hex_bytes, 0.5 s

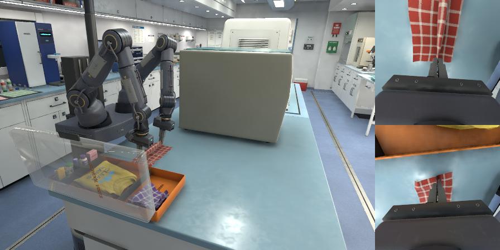R -221 534 1020, -11 99 11, -92 -14 37, 2. L -138 534 1217, -16 99 -1, -91 -14 39, 2. Base. Camera 579, 1 34 94, 100 -2 0

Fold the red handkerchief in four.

8067EC80A7FA8138009E98077EA8028148157E89E9800800800
